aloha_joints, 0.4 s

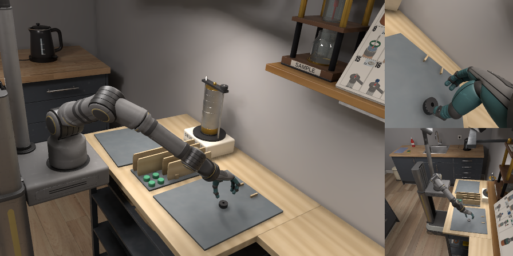R joints 78 53 36 85 25 15 -73, 481 -391 908, 18 -4 -98, 96 -22 18, 46, tips 13 10 105, 20 69 105, 5 69 105. Torso joints 579. Base. Camera -255 -1155 1663, 54 72 -44, 82 -56 8
[1.361, 0.924, 0.627, 1.488, 0.442, 0.265, -1.271, 0.57, 0.013, 0.010, 0.105, 0.020, 0.069, 0.105, 0.005, 0.069, 0.105, 0.579, 0.000, 0.000, 0.000]

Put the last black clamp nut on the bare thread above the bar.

[1.370, 0.951, 0.634, 1.482, 0.437, 0.252, -1.288, 0.57, 0.013, 0.010, 0.105, 0.020, 0.069, 0.105, 0.005, 0.069, 0.105, 0.579, 0.000, 0.000, 0.000]
